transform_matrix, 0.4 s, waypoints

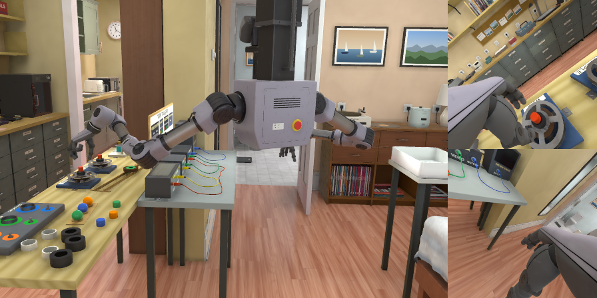R 416 -396 53, 0 0 -100, 100 0 0, 96, tips 15 -12 123, 26 105 124, 5 106 125, -16 106 122, -40 102 103. L 514 674 136, 2 2 -100, -49 -87 -3, 48, tips 15 -16 124, 23 -79 125, 5 -79 125, -11 -40 64, -27 -38 58. Base. Camera -1268 873 555, 87 -45 -22, -45 -89 2
right matrix: -0.001 1.000 0.000 0.416 1.000 0.001 0.000 -0.396 0.000 0.000 -1.000 0.053; gripper: 0.096; thumb: 0.015 -0.012 0.123; index: 0.026 0.105 0.124; middle: 0.005 0.106 0.125; ring: -0.016 0.106 0.122; little: -0.040 0.102 0.103
left matrix: 0.871 -0.491 0.018 0.514 -0.491 -0.871 0.023 0.674 0.005 -0.029 -1.000 0.136; gripper: 0.048; thumb: 0.015 -0.016 0.124; index: 0.023 -0.079 0.125; middle: 0.005 -0.079 0.125; ring: -0.011 -0.040 0.064; little: -0.027 -0.038 0.058
base: 0.000 0.000 0.000

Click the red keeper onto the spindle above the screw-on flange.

right matrix: 0.000 1.000 0.000 0.415 1.000 0.000 -0.001 -0.396 -0.001 0.000 -1.000 0.052
left matrix: 0.870 -0.492 0.015 0.485 -0.492 -0.870 0.017 0.651 0.004 -0.022 -1.000 0.169; gripper: 0.060; thumb: 0.015 -0.010 0.124; index: 0.024 -0.085 0.125; middle: 0.005 -0.084 0.125; ring: -0.012 -0.040 0.065; little: -0.027 -0.038 0.059
